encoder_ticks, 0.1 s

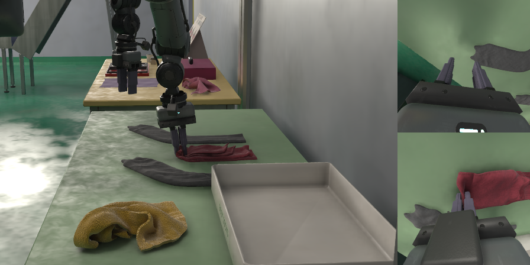R joints 91 30 -126 101 -54 -12 78, 463 -182 819, 12 -2 -99, 98 -16 12, 9. L joints 106 43 -125 115 -63 0 -1, 421 236 917, 0 0 -100, 35 -94 0, 44. Torso joints 436. Base. Camera -27 -1698 1260, 33 91 -24, 94 -34 0
3086,2389,617,3200,1436,1910,2940,9,3248,2539,621,3360,1329,2049,2038,44,436,0,0,2048

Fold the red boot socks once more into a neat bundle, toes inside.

3086,2397,633,3193,1421,1922,2927,8,3247,2539,620,3359,1330,2048,2038,44,437,0,0,2048
